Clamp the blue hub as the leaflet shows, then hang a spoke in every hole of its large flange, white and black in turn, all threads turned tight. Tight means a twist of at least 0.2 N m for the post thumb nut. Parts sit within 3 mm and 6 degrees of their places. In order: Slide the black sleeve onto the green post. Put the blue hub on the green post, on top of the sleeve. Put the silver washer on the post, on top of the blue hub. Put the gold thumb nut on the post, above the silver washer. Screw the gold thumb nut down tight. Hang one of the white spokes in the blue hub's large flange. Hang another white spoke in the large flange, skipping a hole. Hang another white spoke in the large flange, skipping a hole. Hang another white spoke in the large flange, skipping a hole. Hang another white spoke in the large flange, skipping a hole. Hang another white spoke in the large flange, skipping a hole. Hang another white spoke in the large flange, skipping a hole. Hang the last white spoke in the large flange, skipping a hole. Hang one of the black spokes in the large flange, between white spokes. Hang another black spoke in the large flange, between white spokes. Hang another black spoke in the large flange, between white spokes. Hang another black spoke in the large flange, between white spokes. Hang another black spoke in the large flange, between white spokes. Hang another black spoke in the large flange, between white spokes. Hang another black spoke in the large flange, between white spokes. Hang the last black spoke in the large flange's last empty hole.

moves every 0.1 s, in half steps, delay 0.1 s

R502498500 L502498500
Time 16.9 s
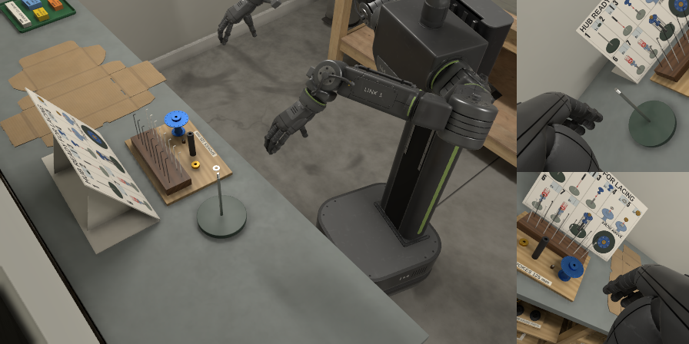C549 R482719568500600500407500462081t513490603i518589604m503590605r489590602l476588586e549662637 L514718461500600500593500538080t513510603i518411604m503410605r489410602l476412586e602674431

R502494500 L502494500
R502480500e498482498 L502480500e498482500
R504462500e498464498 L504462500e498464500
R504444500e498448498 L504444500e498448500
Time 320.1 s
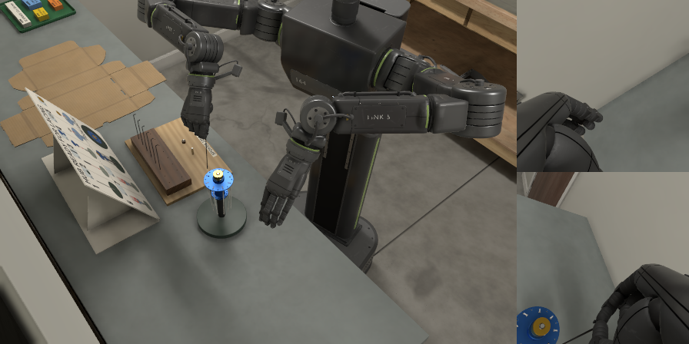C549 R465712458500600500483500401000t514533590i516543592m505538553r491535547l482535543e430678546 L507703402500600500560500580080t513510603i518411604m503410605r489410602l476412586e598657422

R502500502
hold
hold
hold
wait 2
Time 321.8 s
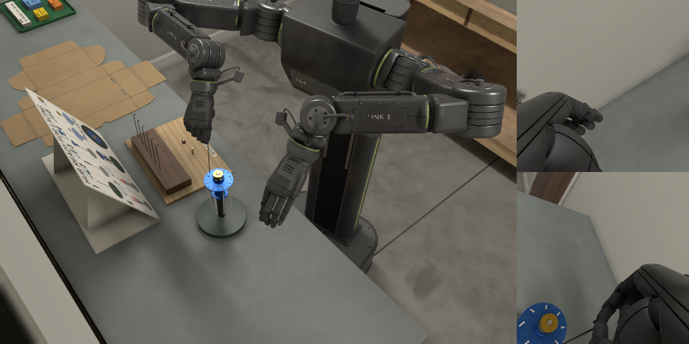C549 R466717459500600499483500401000t514533590i516543592m505538553r491535547l482535543e429680546 L507703402500600500560500580080t513510603i518411604m503410605r489410602l476412586e598657422

hold
hold
R502500502
hold
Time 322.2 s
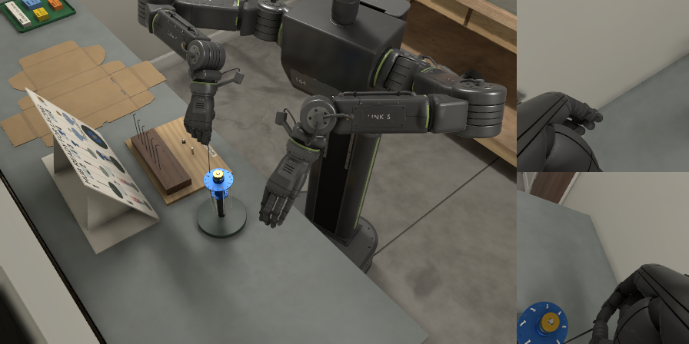C549 R466717459500600499483499401000t514533590i516543592m505538553r491535547l482535543e429680546 L507703402500600500560500580080t513510603i518411604m503410605r489410602l476412586e598657422

hold
hold
R500524500506514498500t502514491i503486489m500500501r500501500
R498550500510532496500t504521485i505481483e503496474
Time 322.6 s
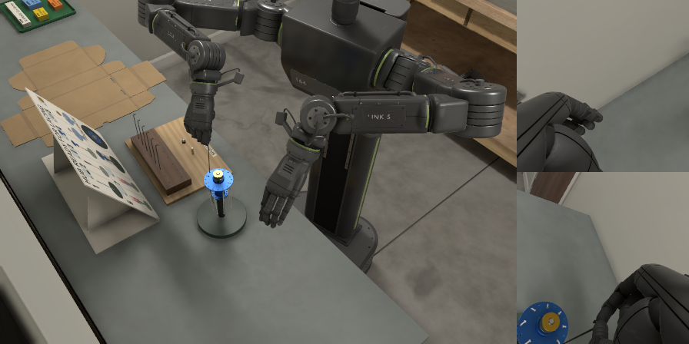C549 R466718459500600499483500401000t514533590i516543592m505538553r491535547l482535543e429680546 L507703402500600500560500580080t513510603i518411604m503410605r489410602l476412586e598657422

R498576498516562495500t504523483i505479481e512472448
R498588498518584493500t504523482i505479480e522448429
R496598500518592493500m500500499e529444419
R496600500512586492500r500501499l500501499e533452417
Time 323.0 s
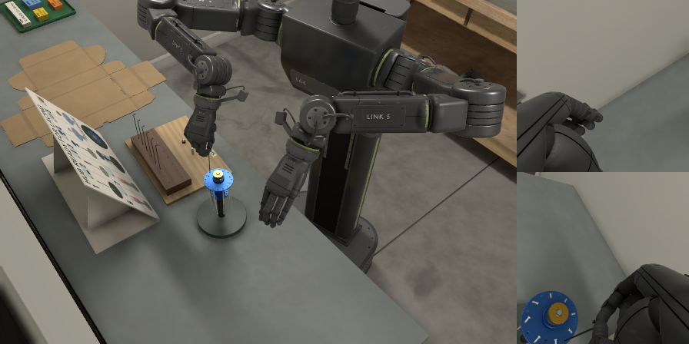C549 R466731459506599508450510414000t514533591i516543592m505538554r491536548l482535543e432675536 L507703402500600500560500580080t513510603i518411604m503410605r489410602l476412586e598657422

R496586502508560496500e528466435
R498564504t503519487i504483486e522478455
Rt501507496i501493496r500499500l500499501e513486476
Rt500499500i500501500r500499501
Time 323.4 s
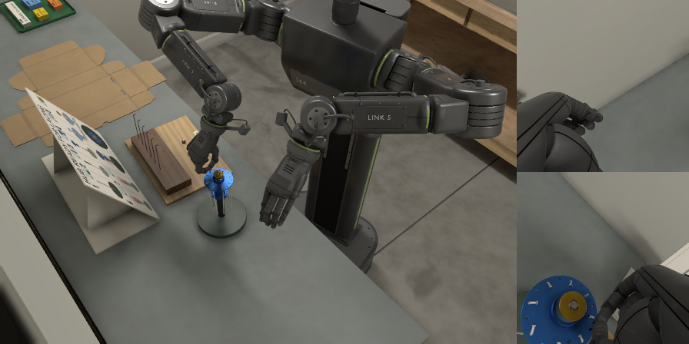C549 R465744458512599510426516435000t514533591i516543592m505538553r492536547l482536543e436671528 L507703401500600500560500580080t513510603i518411604m503410605r489410602l476412586e598657422

R502500502t500498500
R500492502t500497500i499503500m500500501
R498474504498496502500t500493500i498509500m500499505r500498502l501499502
R486458512498488502500m500498506r500499505l501498503
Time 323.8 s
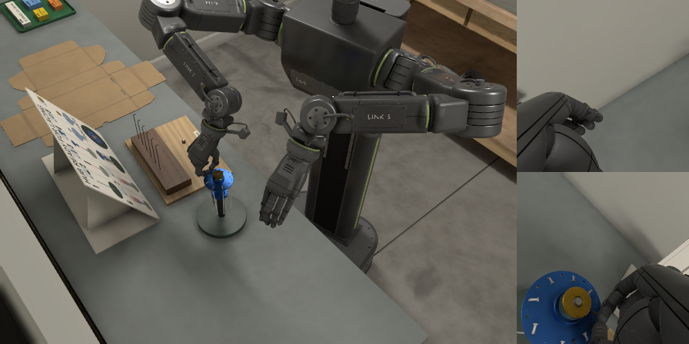C549 R465745459512599510425515436000t514531591i516545592m505538553r492535548l482534544e436669528 L507703402500600500560500580080t513510603i518411604m503410605r489410602l476412586e598657422

R451468534496460504500t500496500m500499506l501499504
R414490557494430506500t500499500m500500505r500500503
R391512574490412506500r500500502l500500502
R389520578488408506500r500500502e478578677
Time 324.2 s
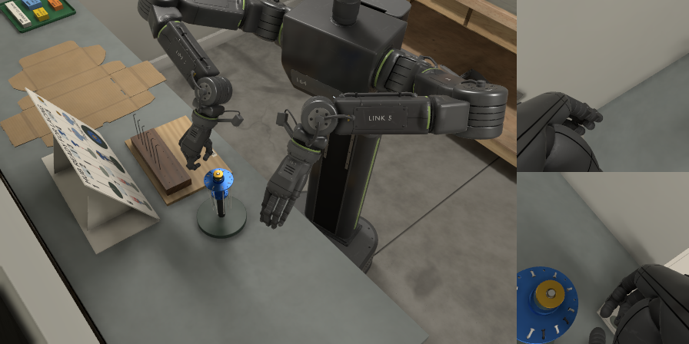C549 R456741464507599510444512418006t514526591i515552592m506536561r492534553l482533548e431673548 L507703401500600500560500580080t513510603i518411604m503410605r489410602l476412586e598657422

R405522575490418504500l500500502e493580654
R422520567490430504500r500500502e506570620
R436516560492440504500
R442516556492446504500
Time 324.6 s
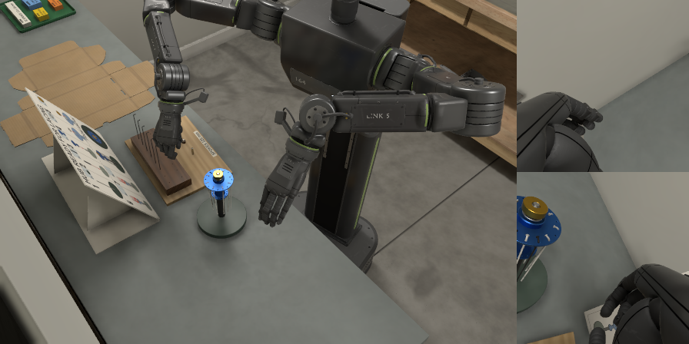C549 R441744475503600507483507402006t514526591i515552592m506536562r492534555l482533550e430682567 L506702402500600500560500580080t513510603i518411604m503410605r489410602l476412586e598656422

R446514554492448502500
R448514554492448500500
R452512550494452500500m500500501
R458512545496458500500
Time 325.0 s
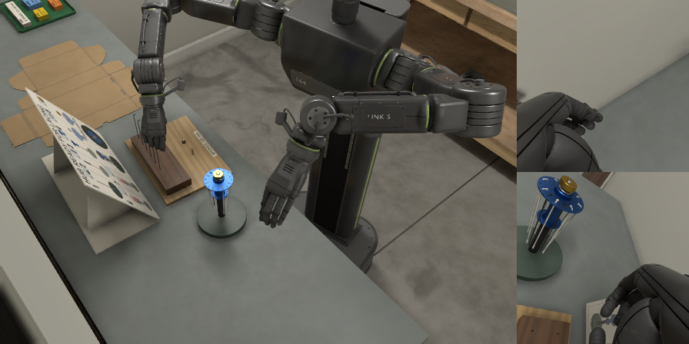C549 R430747485501600501517501402006t514526591i515552592m506536562r492534556l482533550e433690580 L507702402500600500560500580080t513510603i518411604m503410605r489410602l476412586e598657422

R473508529496472500500
R488502514498484500500
hold
hold
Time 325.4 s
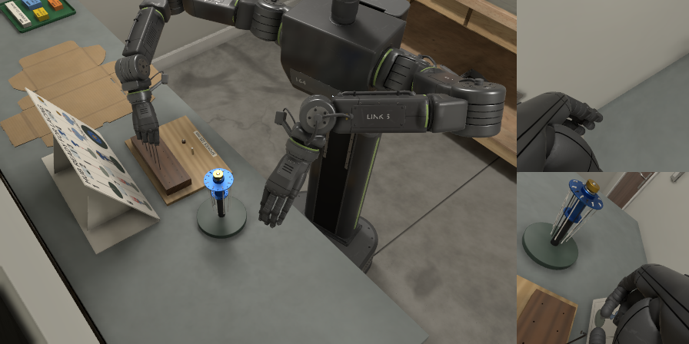C549 R425749490501600499532499405006t514526591i515552592m506536563r492534556l482533550e434691582 L507703402500600500560500580080t513510603i518411604m503410605r489410602l476412586e598657422

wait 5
R504498500
hold
hold
hold
R502516502
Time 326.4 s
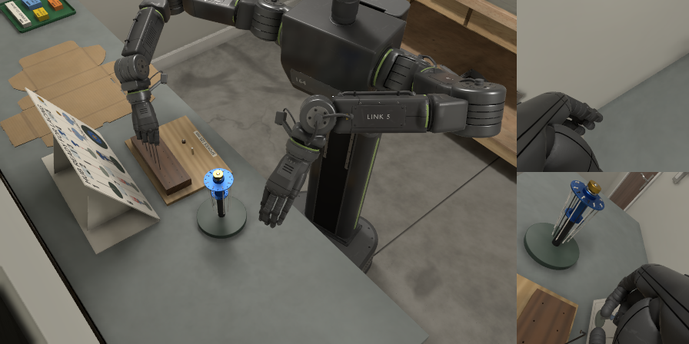C549 R426749490501600500533499406006t514526591i515552592m506536563r492534556l482533550e434691581 L507703402500600500560500580080t513510603i518411604m503410605r489410602l476412586e598657422

R502532502
R502538502
R502532500
R502520500
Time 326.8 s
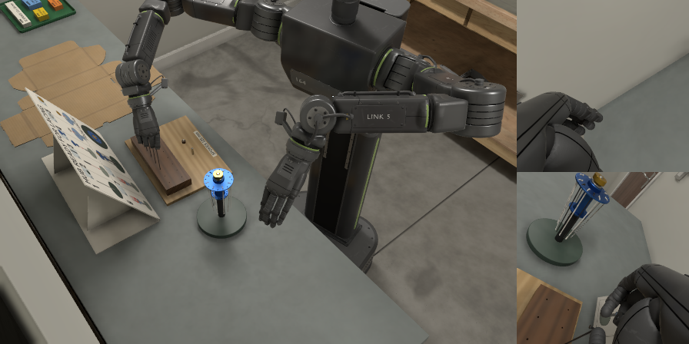C549 R425754490501600500533500406006t514526591i515552592m506536563r492534556l482533550e433692581 L507703402500600500560500580080t513510603i518411604m503410605r489410602l476412586e598657422

hold
hold
hold
Rt500503500i500497500
Rt500505500i501495500
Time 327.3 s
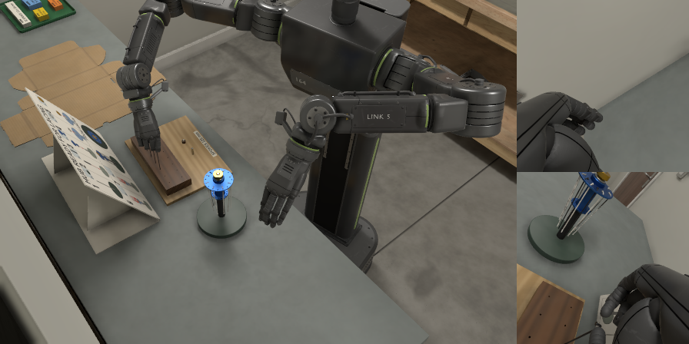C549 R425755490501600500533500406005t514527591i515552592m506536563r492534556l482533550e433692580 L507703402500600500560500580080t513510603i518411604m503410605r489410602l476412586e598657422

Ri501494500
Rt500504500i501494500
Ri500495499
R504498502t500503499i500496499
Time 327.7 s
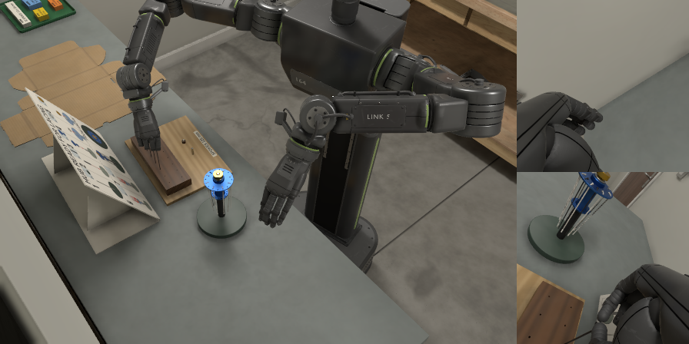C549 R425755490501600500533500406000t514532591i516545592m506536563r492534556l482533550e433692580 L507703402500600500560500580080t513510603i518411604m503410605r489410602l476412586e598657422

Rt500504499
Rt500504500
R502496500t501501499i501498499
R502490500t501504497i501494497m500500498r500500498l500500498
R500482498t502507495i502491494m500500497
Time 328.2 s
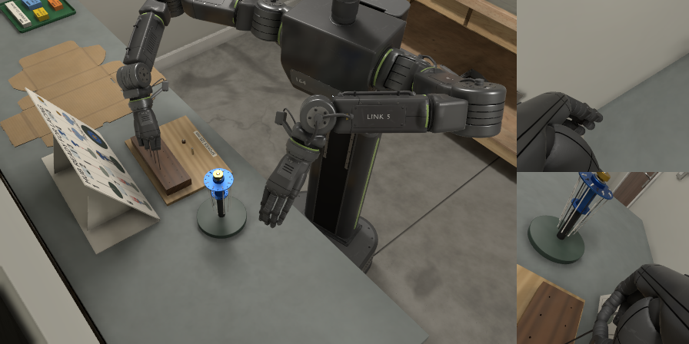C549 R426755490501600500533500406000t514533591i516544592m506536563r492534555l482533550e433692580 L507703402500600500560500580080t513510603i518411604m503410605r489410602l476412586e598657422

R500474500t501508495r500500497l501500498
R502470500t501509495i502491494m500500497l501500498
R502476500m500500497r500500498
Rr500500498l500500498
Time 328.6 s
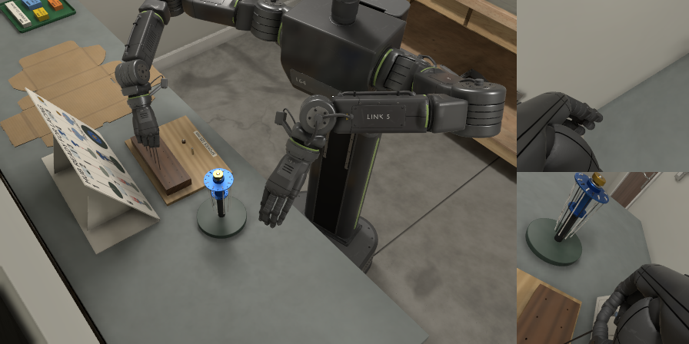C549 R425751490501600500533499406000t514533591i516543592m506536559r492534552l483533547e434691581 L507703402500600500560500580080t513510603i518411604m503410605r489410602l476412586e598657422

Rm500500497r500500498l500500498
hold
Rm500500497r500500498l500501498
hold
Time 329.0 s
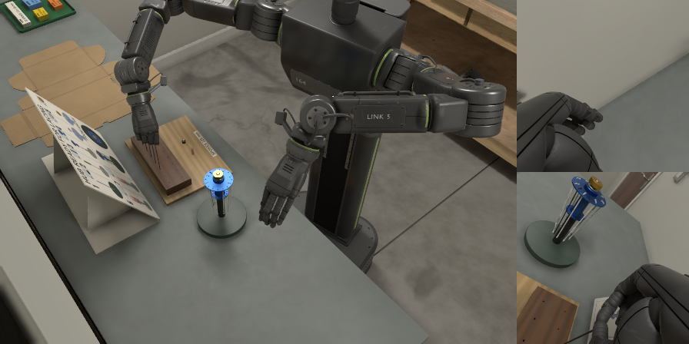C549 R425750490501600500533500406000t514533591i516543592m506536555r492534550l482533545e434691581 L507703402500600500560500580080t513510603i518411604m503410605r489410602l476412586e598657422

R502488502
R502472502m500501499r500501498l500501499
R502450500
R504432500
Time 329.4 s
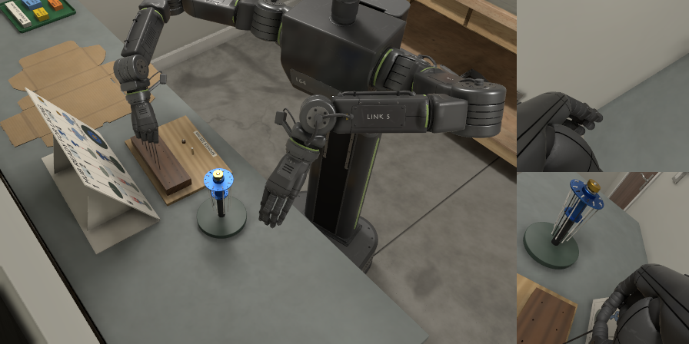C549 R425747490501600500533500406000t514533591i516543592m506537553r492534548l482535543e434691582 L507703402500600500560500580080t513510603i518411604m503410605r489410602l476412586e598657422

R504412500e504480504
R504394502m500501499r499501499e502476500
R510382492500498500500e498470490
R523380479500494500500e493466474
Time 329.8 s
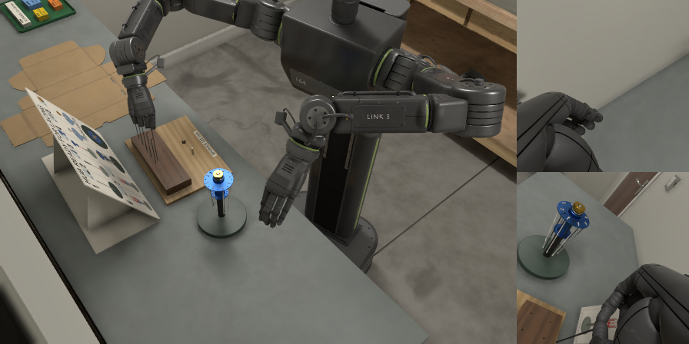C549 R425730489501600499533499406000t514533591i516543592m506538553r491535547l482535543e434687582 L507703402500600500560500580080t513510603i518411604m503410605r489410602l476412586e598657422

R543396457500490500500e488458454
R564422434502484500500e484450433
R583444417500478500500e483450415
R591458407500476500500e485450403
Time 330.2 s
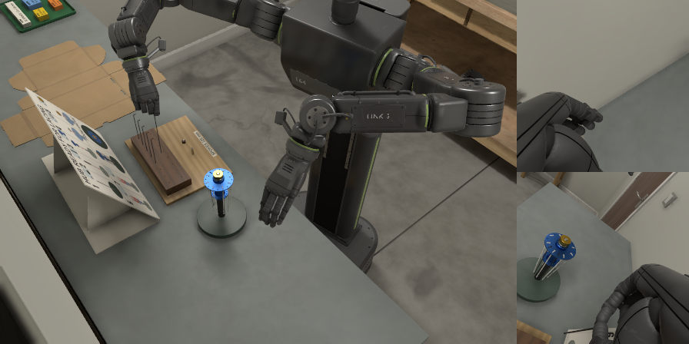C549 R434716480500600500541500409000t514533591i516543592m506538552r491535547l482535543e432680573 L507703402500600500560500580080t513510603i518411604m503410605r489410602l476412586e597657422

R593464405500476500500e491450400
R593466405498476500500e498452394
R593468405498476500500
R595468405498476500500
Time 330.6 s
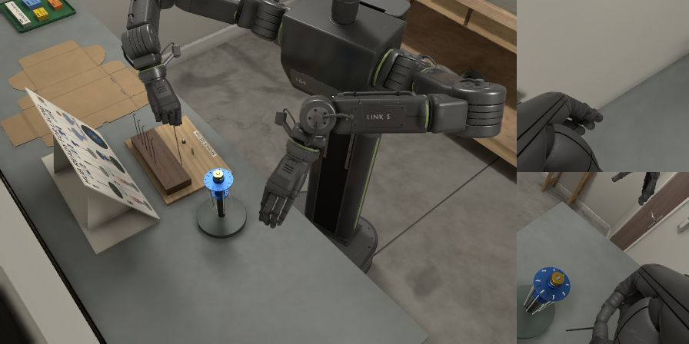C549 R449710464500600500553500415000t514533591i516543592m506538552r491535547l482535543e431671556 L507703402500600500560500580080t513510603i518411604m503410605r489410602l476412586e598657422

R591476407498476500500
R585492415498478500500e520478393
R566512434498484498500
R541530459498490498500
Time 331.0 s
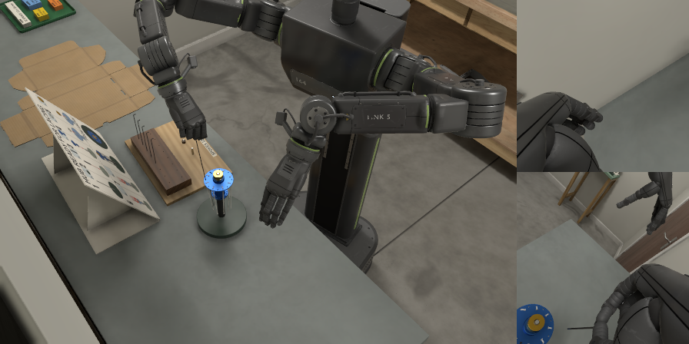C549 R463708449500600501564501423000t514533591i516543592m506538552r491535547l482535543e434667538 L507703401500600500560500580080t513510603i518411604m503410605r489410602l476412586e598657422

R519532483
R506522496
hold
hold
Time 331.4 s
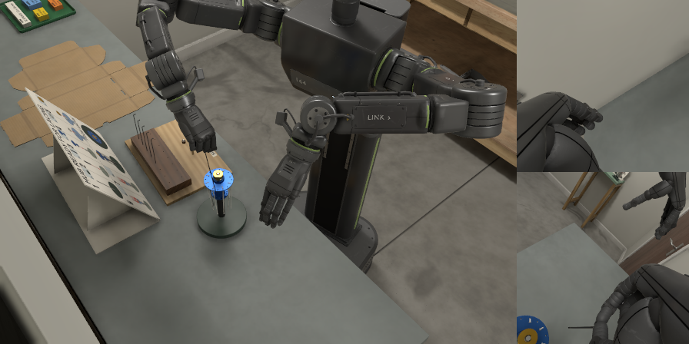C549 R466712446501600500565500424000t514533591i516543592m506538552r491535547l482535543e434669535 L507703402500600500560500580080t513510603i518411604m503410605r489410602l476412586e598657422

hold
R502500502
hold
R500492504
R500478504
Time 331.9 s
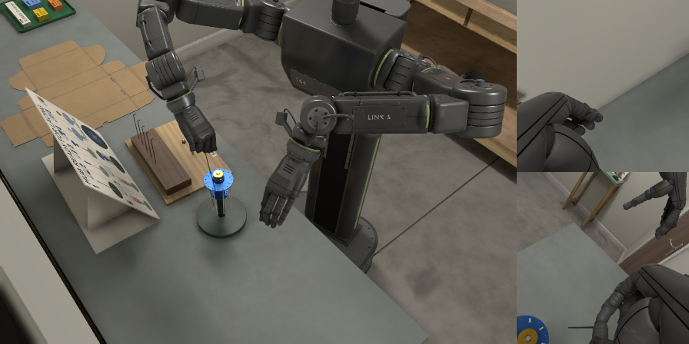C549 R466712446501600500565500424000t514533591i516543592m506538552r491535547l482535543e434669535 L507703401500600500560500580080t513510603i518411604m503410605r489410602l476412586e598657422

R493470516
R483472535
R474492551
R472520553e488512548
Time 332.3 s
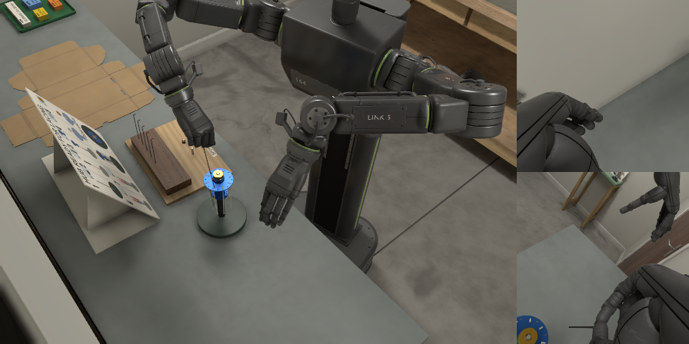C549 R464708449501600500565499424000t514533591i516543592m506538552r491535547l482535543e433669540 L507703401500600500560500580080t513510603i518411604m503410605r489410602l476412586e598657422

R479540541e489518536
R487544524
R496534510
Rt503510494i502492495r500501500
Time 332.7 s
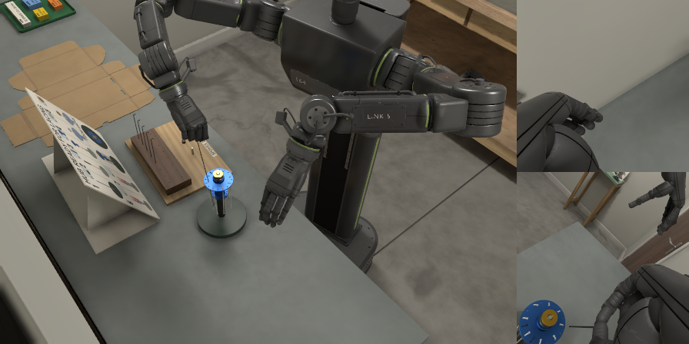C549 R460714456501600500565499424000t514533591i516543592m506538552r491535547l482535543e432671545 L507702402500600500560500580080t513510603i518411604m503410605r489410602l476412586e598657422

hold
hold
hold
R502504506
R502510510
